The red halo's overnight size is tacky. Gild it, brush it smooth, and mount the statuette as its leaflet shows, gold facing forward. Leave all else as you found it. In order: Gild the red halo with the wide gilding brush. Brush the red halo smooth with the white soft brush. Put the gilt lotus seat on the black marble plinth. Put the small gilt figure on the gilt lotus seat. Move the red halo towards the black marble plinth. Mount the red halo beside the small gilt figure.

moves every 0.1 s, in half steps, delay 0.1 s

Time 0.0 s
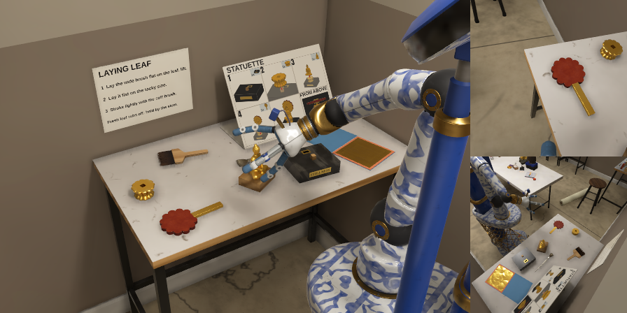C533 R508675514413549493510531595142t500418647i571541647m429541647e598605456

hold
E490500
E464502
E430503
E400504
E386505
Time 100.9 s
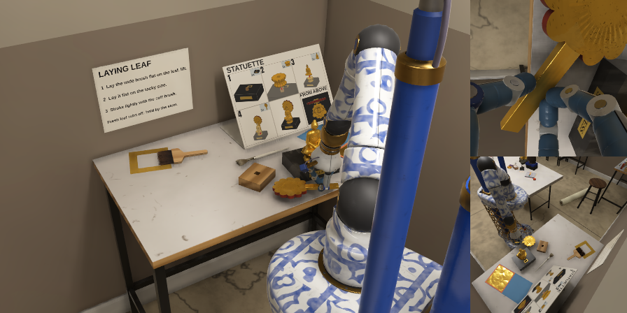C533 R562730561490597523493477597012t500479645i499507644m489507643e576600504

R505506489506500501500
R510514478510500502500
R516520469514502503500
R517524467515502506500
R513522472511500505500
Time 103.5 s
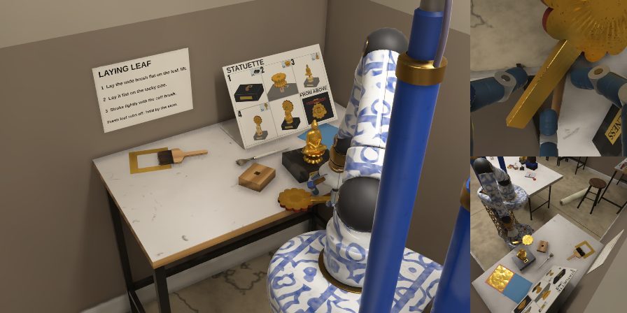C533 R566736554490595528496471596044t500470646i526516646m474515646e580602505

R506472500470512494500
R509474496480512499500t500502500i498498500m502499500
R511484490503508503500
R508492486524504504500t500508497i489493496m511494496
R505496481533502498500t500502500i497499500m502499500
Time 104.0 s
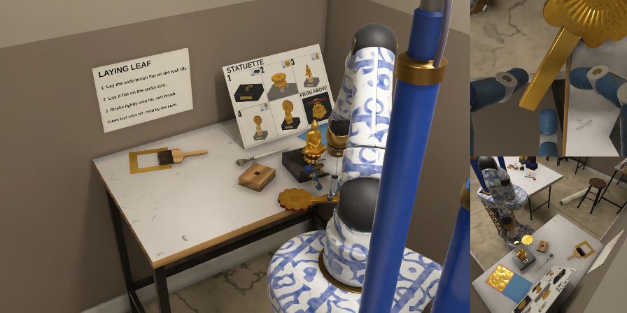C533 R568731553494599512505488599041t500472646i525514646m475514646e575599503

R499498481535502491500t500506498i491495497m508495497
R492502482534506482500t500498502i503502502m497502502
R492502483531508477500t500503500i496497499m504497499
R491502485529512475500t500497502i505503502m496502502
R493504488529514475500
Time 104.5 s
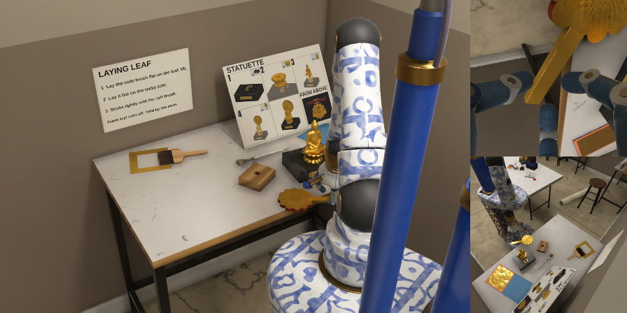C533 R568731549505591541506459591030t500476646i519511645m481511645e561595501

R492504490529514475500
R490506489529514475500t500499500
R491508487531514477500
R490510489532514479500e394570504
R490512489534514482500e402580502
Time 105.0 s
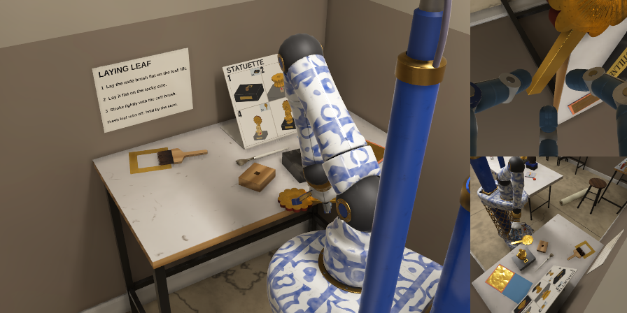C533 R566731547528575561505436577036t500474647i522513647m478512646e533605503

R490512489537512485500
R490514489538508489500
R490514491539504494500
R488516491540500498500
R487516493540498498500
